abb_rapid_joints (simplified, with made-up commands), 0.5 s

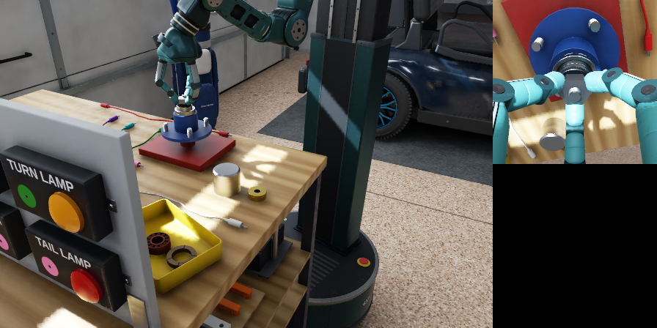R joints 6 13 107 -17 -84 -158, 491 -75 985, 0 0 -100, -85 53 0, 20, tips 0 -19 151, 16 9 150, -16 9 150. Torso joints 805. Base. Camera 1040 665 1308, -63 -61 -49, -70 72 0
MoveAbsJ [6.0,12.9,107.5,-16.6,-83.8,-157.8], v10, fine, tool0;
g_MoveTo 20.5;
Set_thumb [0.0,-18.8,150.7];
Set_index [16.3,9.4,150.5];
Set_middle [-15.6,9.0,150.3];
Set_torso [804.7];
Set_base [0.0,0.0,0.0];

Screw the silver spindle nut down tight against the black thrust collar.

MoveAbsJ [4.0,14.2,105.7,-25.2,-88.0,-144.8], v80, fine, tool0;
g_MoveTo 5.4;
Set_thumb [0.0,3.7,138.1];
Set_index [-11.6,-6.5,130.8];
Set_middle [11.2,-6.9,130.7];
Set_base [0.2,0.0,0.0];
